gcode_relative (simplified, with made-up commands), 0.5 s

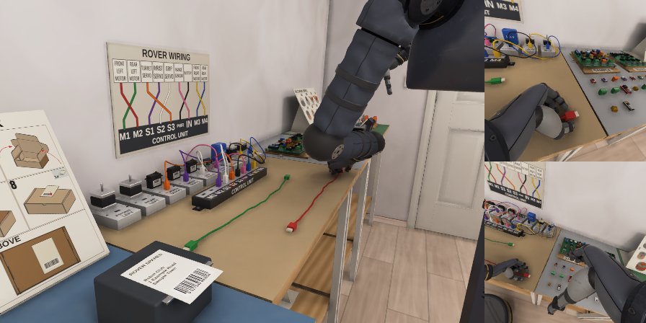R 466 -276 289, -13 31 -94, 92 39 0, 96, tips 15 -12 123, 21 106 124, 4 106 125, -13 107 122, -28 104 102. L 445 -109 17, 35 -60 -71, -86 -51 0, 15, tips 15 -25 124, 15 -68 125, 6 -44 74, -10 -41 66, -22 -39 60. Base. Camera -299 826 335, 80 -54 -25, -55 -83 2

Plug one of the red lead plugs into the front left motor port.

T2 G91 G1 X-2.4 Y-0.6 Z-1.4 A0.0 B0.0 C-1.4 S7.4
T2 M100 (thumb) -0.1 -6.3 0.0
T2 M100 (index) 0.2 5.3 0.0
